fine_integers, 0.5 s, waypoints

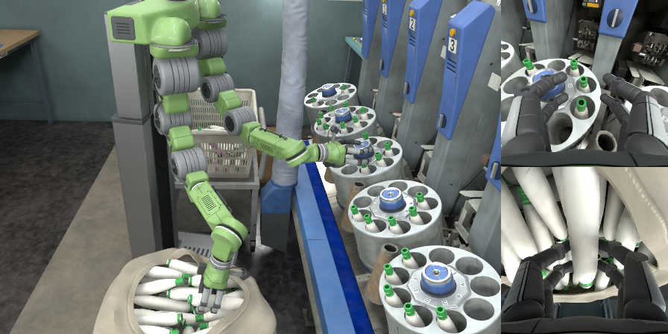R 247 -524 640, -24 -6 -97, 23 -97 0, 32, tips 19 -24 146, 18 24 146, -18 24 146, -18 -23 146. L 674 -48 929, 88 47 -11, 48 -87 13, 53, tips 18 34 146, 18 -34 147, -18 -34 147, -18 35 147. Base. Camera 464 -1323 1566, -12 86 -50, 99 15 3
24659,-52414,63984,30647,3578,-3868,3193,1870,-2378,14581,1842,2414,14596,-1842,2443,14590,-1842,-2321,14564,67359,-4799,92903,-20699,-6694,-19262,5266,1849,3448,14617,1842,-3419,14658,-1842,-3426,14672,-1842,3453,14668,0,0,0

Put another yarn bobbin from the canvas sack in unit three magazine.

20747,-53410,70319,30261,3647,-5749,1700,1869,-781,13982,1842,119,13697,-1842,-49,13597,-1842,-24,13667,63112,-7789,94576,-22735,-6078,-20039,5301,1849,3481,14618,1842,-3475,14658,-1842,-3484,14672,-1842,3517,14670,2,7,6
